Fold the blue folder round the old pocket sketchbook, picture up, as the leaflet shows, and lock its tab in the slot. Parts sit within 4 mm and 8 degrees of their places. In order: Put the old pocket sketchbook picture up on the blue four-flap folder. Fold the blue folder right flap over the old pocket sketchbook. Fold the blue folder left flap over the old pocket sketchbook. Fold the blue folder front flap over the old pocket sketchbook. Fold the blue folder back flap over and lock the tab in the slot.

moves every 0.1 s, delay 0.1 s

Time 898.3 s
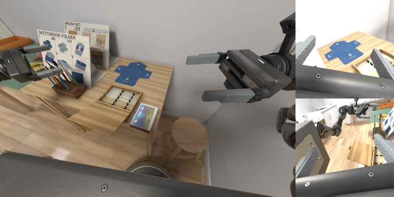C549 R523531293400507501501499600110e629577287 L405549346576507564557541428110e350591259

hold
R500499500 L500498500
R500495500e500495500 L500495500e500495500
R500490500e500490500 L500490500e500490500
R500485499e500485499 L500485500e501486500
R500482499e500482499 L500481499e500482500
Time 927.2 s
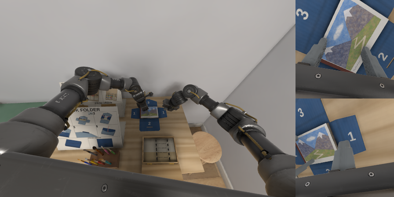C549 R531665361473593526595531490000e594599300 L496671364527596507532497405064e431571336

R498504500 L488501507499482500500
R498504500 L487500506498482501478
R498505500499500499500 L486499505498482501500
R498505501 L485499504499482501477
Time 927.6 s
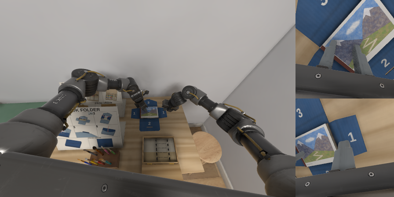C549 R531667362473593527595530489000e593600300 L491672367524596511556496417028e427573335

R497504501 L485498502499482501500
R498505501500501500500 L483497500499482500486
R498506501 L482498497499482500500
R498506501 L481499495499482501500
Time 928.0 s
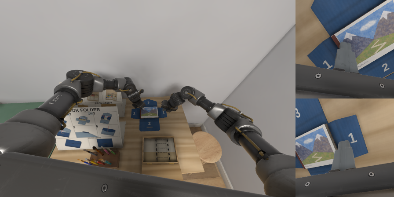C549 R530669362474593526595530488000e591600301 L484671367520597515576495435000e422574334

R497506500499500500500 L481501492498482501500
R497506501 L481503490498482500500
R497506501 L483505489499482500500
R498506500500501500500 L485506489499482501500
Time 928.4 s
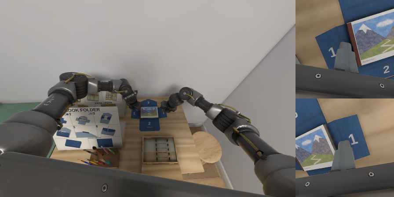C549 R529672362474593525595530488000e589601301 L476672364515597518590494457000e415575333

R499506500 L490506491499484501500
R500505500 L494506495499487501500
R500503500499500500500 L497504498499492501500
hold
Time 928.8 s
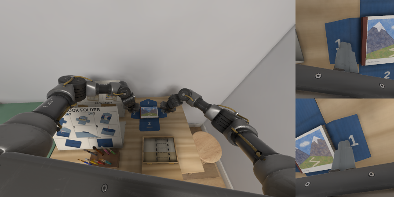C549 R528674363474593525595530487000e588602301 L472674361510598519597495476000e413578331

R500500500
hold
hold
L500500500
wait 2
R501500499
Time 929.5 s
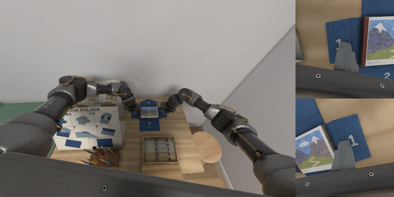C549 R528674362474593525595529487000e588602301 L472674361509598519597495478000e413578331

hold
hold
hold
R500506501 L500506500
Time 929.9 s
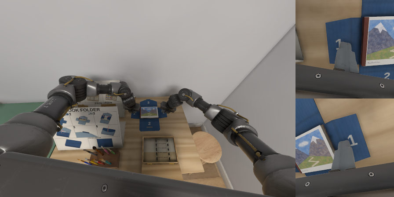C549 R528674362474593525595530487000e588602301 L472674361509598519597495478000e413578331

R500511501 L500511499
R499512500 L500512499
R500508500 L500508500
R501504501501498499500 L501504499500498499500
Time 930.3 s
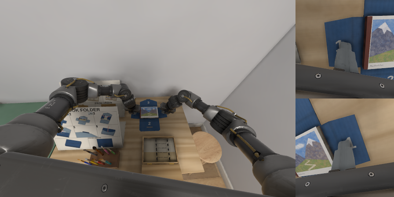C549 R528678363474594524595529487000e587603300 L472678361509598519598495478000e414581331

R503503501501496499500 L502502497500496499500
R505503502501494499500 L503502495500494499500
R506503503501493499500 L504502494499492499500
R506503504501490498500 L505502492499490499500e504503500
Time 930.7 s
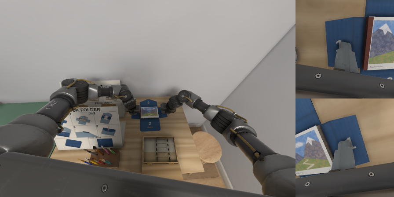C549 R529678363473593524595529493000e588603301 L473678360509598520599494485000e414582331

R506503504501488498500 L506502490499488499500e505503500
R505502504502487498500 L506502489499487499500
R504503503502487498500 L505503489499487498500
R503503502502487498500 L504503489499487498500
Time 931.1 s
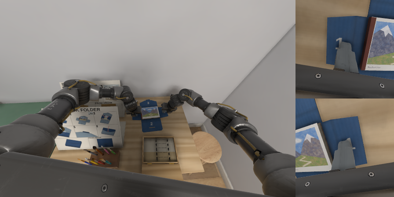C549 R531678365472593522596527510000e588600302 L475678356507598521600492502000e416583331

R502502502502487498500 L503502488499487499500
R500502502502488499500 L502503487499487499500
R499503502502488499500 L501503487499488499500
R497503501501491499500 L500503488499490499500
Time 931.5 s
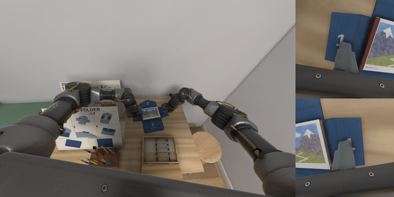C549 R531678365469593519593525528000e587598304 L476678351505598522597490520000e416585330

R497502500500494499500 L500502490499494499500
R497500500500497500500 L500501494499497500500
R498498500 L500498498499499500500
R499494500 L500493499
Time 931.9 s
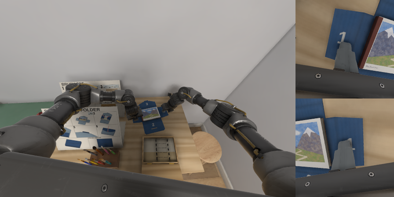C549 R530678365469594517591524535000e586596305 L476678348504598521595490528000e416587329

R501490500500500499500 L500489501
R506491502502502495500 L502489506496501502500
R512495505504505491500 L503492511492502505500
R516498508505507488500 L499495513489503508500
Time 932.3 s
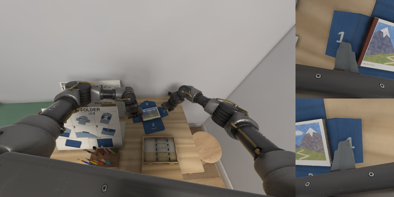C549 R532675366474595519592519534000e587595306 L476674349503598517596493528000e417585330

R519499509505508486500 L491499511487504509500e525484509
R518498508505508485500 L480500506486504509500e520479509
R517497507504507486500 L471500499487503509500e515478508
R513496507504506488500 L471498491489502508500e507482505
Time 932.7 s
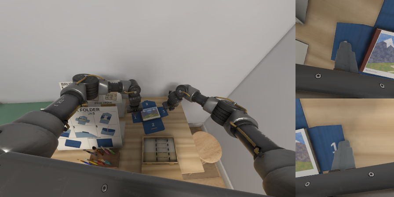C549 R539674369495596528597498524000e585593307 L470674352490600499597510522000e427578334

R510497505503505490500 L475498488491502506500e504487504
R506499502 L485499491495501504500
R503500501501501498500
hold
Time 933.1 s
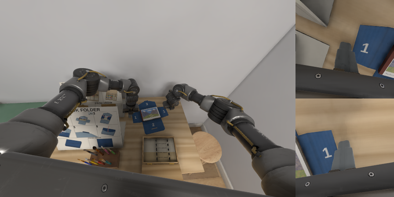C549 R543673371507595531597487518000e582592308 L462674349483598489596519519000e429572335

hold
R499500499500501500500 L499500503500502500500
R498502499500502500500 L498501506500503500500
R498508499500502500500 L499507506
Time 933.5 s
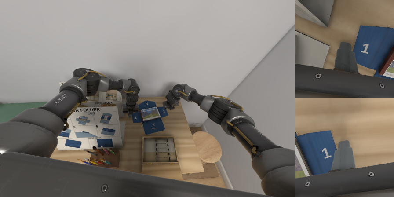C549 R543673371508595531598486517000e582592308 L462674350483598489597519517000e429572335

R497513499 L502513503
R497513499 L504513500
R497509499 L504509501
R495505498 L504505501
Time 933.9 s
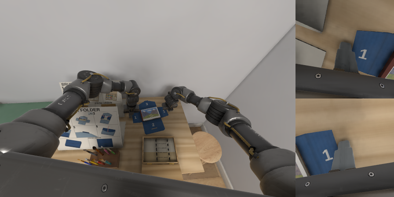C549 R542678370508595531598486516000e579594308 L463678351482598489597519516000e431575335

R494501497 L506501501
R494500498 L506499501
R496498499 L502497501
R496495499 L502494501
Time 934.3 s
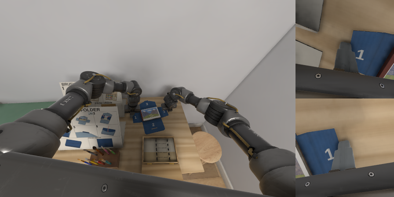C549 R541678370509595531598486515000e578594308 L464679351482598489597520516000e434576335

R496491499 L503491500
R495488499 L505489501
R493487499 L507487502
R491488499 L509487502
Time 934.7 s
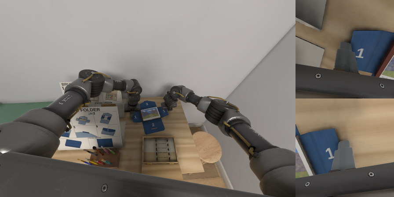C549 R540675369509595531598485515000e579593308 L464675351481598489597520516000e433574335

R491488499 L509488502e504487503
R498487500 L501487500e497482504
R507487502 L494486500500500498540e487483503
R511495503 L499490507501498494500e485490502
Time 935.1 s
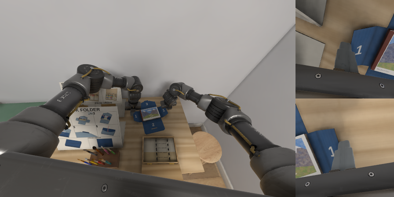C549 R539669369509595531598486516000e579591309 L465669352482598489597519516000e434568336

R507503502 L512495516502496490540
R505509501 L519497522503495488540
R505509501 L520497522503495488540
R504506501 L512498513502496492538
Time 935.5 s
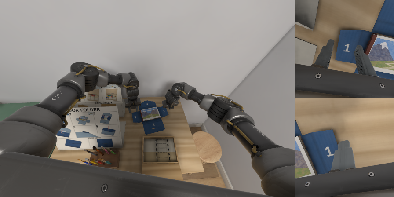C549 R542671370508595531598486516000e581591309 L470667358496600492597505522049e429566337

L504499505
L500500500500500499500
hold
hold
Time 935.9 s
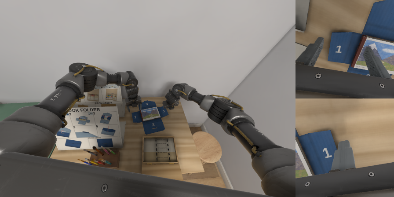C549 R542672370508595531598486516000e582591309 L472667361502600492597500524080e428567337

R498510500 L503515500501500494500
R497518500 L505528501503500490500
R496517499 L502529500502500492500
R495509500 L500519501
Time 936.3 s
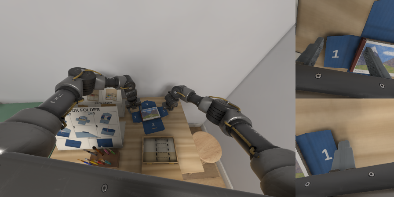C549 R541677370508595531598486516000e580593308 L474674361510599494597491524080e424571335

R496504499 L500510500
R497501498
R496496499
R494492499499500502500
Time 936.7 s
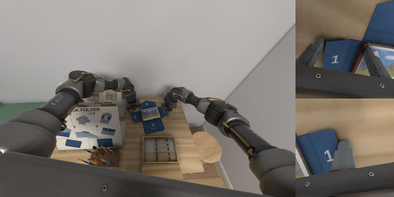C549 R540678370509595531598486515000e578594308 L473677361512599495597489524080e423575335

R490489499498500508500
R488489498498500514500
R484490498497500518500
R481491497497500519500
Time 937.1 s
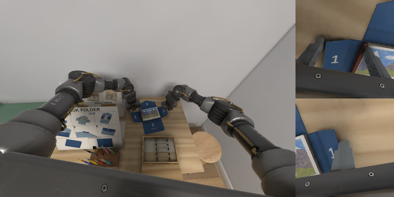C549 R537673369497596529599498515000e582593308 L473677361512599495596489524080e423575335

R478493496497500519500
R478495495497500519500
R479494496497500519500
R478494495498500518500
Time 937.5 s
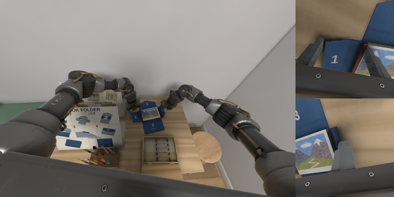C549 R529670367472593525596525515000e588596305 L474677361513599495596488524080e423575335

R476496495500501515500
R475501494502501511500
R474507494504502507500
R476511494505502503500
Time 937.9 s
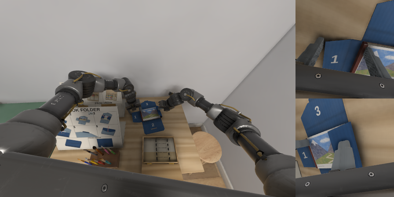C549 R519669365455585526589543514000e590601301 L474677361513599495596489524080e423575335

R486510496505502501500
R498508500504502501500 L500504499500500500500
R505511502503502501500 L500502499500500497500
R505513502 L501500499501500495500
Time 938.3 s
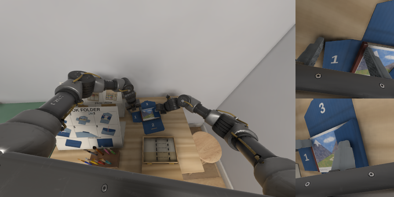C549 R515673364454582534589544514000e590607297 L474677361514599496596487524080e423575335

R504512501 L502499501501500494500
R504511501 L505497503501500495500
L507492504500500497500
L511485504
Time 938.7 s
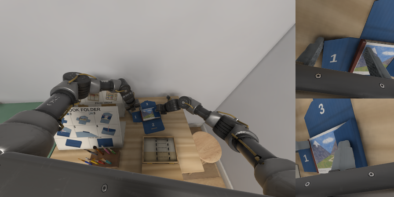C549 R515674365453581535588545515000e591608296 L475676362521598498595480523080e418576334

L516481505
L519485505
L518498506
L514512505
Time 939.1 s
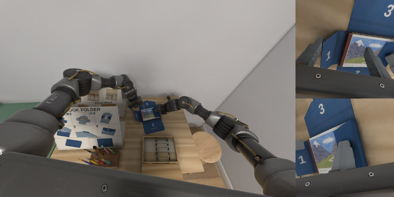C549 R515674365453581535588545515000e591608296 L481669363522598497595479523080e420572335

L511520504
L509519504
L508512504
L507505503
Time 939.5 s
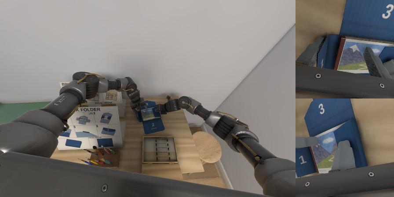C549 R515674364453581535588545515000e591608296 L485676364522598497595479523080e427576335

L506499503
L505496503
L508494503
L511494504
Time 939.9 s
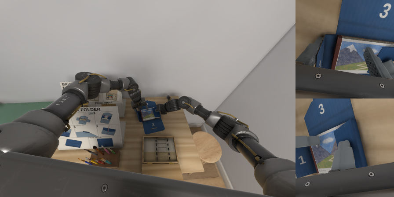C549 R515674365453581535588545515000e591608296 L487675364521598497595480523081e430576335

L515496505500500501500
L515497505500500502500
L510492504500500503500
L504485503500500504500
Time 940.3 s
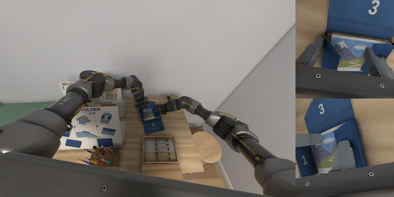C549 R515674364453581535588545515000e591608296 L491673365519598497596482523080e435575336

L502480502501500505500
L504482502501500505500
L511493504501499504500
L518505506501499504500
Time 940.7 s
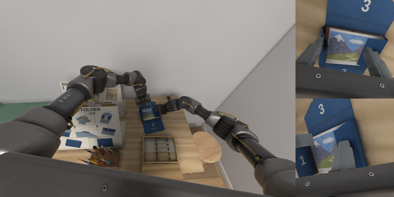C549 R515674365453581535588545515000e591608296 L493665366513599499597488523080e438570337

L519514506501500505500
L516517505501500505500
L511518504501500505500
L507516503501500504500
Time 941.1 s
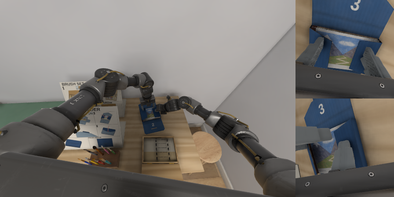C549 R515674365453581535588545515000e590608296 L500670367506600500597494524080e452572335

L503514502500500504500
L500512502499500504500
hold
L499504502500500501500
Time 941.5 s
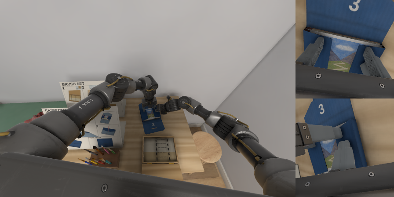C549 R515674365453581535588545515000e591608296 L501675368500600500597500524080e462576331

hold
hold
R503505500
R503500499
